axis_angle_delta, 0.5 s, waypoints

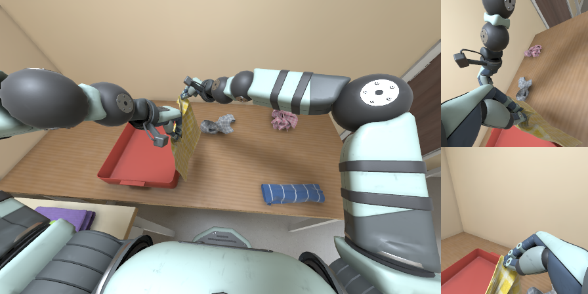R 573 181 303, -1 77 -64, 99 10 10, 0, tips 13 34 105, 18 39 104, 6 41 107, -8 36 47. L 392 159 303, 1 -1 -100, -93 36 -1, 0, tips 14 -31 106, 16 -42 105, 6 -39 106, -9 -36 47. Base. Head 5 55. Camera 126 8 639, 57 5 -82, 9 -100 0

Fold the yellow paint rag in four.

right position: 0.0 0.0 0.0; thumb: 0.2 2.2 -1.0; index: -0.1 -0.8 -0.3; middle: -0.3 -1.3 -0.8; ring: 0.0 -0.1 0.1
left position: 0.0 0.0 0.0; thumb: 0.2 -2.4 -1.1; index: 0.0 1.2 -0.5; middle: -0.2 1.0 -0.7; ring: 0.0 0.0 0.0
base: 0.0 0.0 0.0
